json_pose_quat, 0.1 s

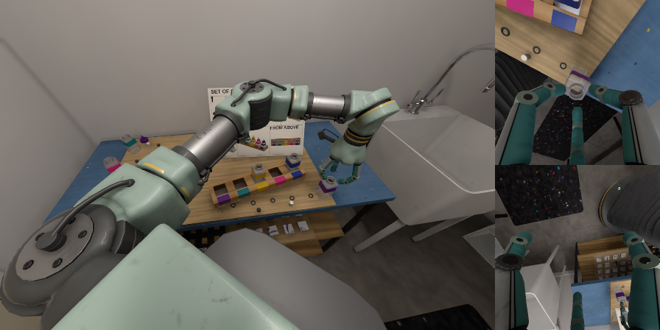R 335 -421 278, 0 0 -100, 0 100 0, 142, tips 0 -82 147, 71 41 147, -71 41 147. L 545 -14 128, 0 0 -100, 98 21 0, 41, tips 0 28 146, 25 -15 147, -25 -14 146. Base. Head 32 47. Camera 93 40 558, 57 37 -73, 54 -84 0
{"right": {"position": [0.335, -0.421, 0.278], "rotation": [0.001, -0.001, -1.000, -0.001], "gripper": 0.142, "thumb": [0.000, -0.082, 0.147], "index": [0.071, 0.041, 0.147], "middle": [-0.071, 0.041, 0.147]}, "left": {"position": [0.545, -0.014, 0.128], "rotation": [0.002, -0.630, -0.777, 0.000], "gripper": 0.041, "thumb": [0.000, 0.028, 0.146], "index": [0.025, -0.015, 0.147], "middle": [-0.025, -0.014, 0.146]}, "base": [0.000, 0.000, 0.000], "head": [0.565, 0.820]}

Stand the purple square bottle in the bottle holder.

{"right": {"position": [0.335, -0.420, 0.278]}, "left": {"position": [0.543, -0.014, 0.113], "rotation": [0.001, -0.630, -0.777, -0.001], "middle": [-0.025, -0.015, 0.146]}}
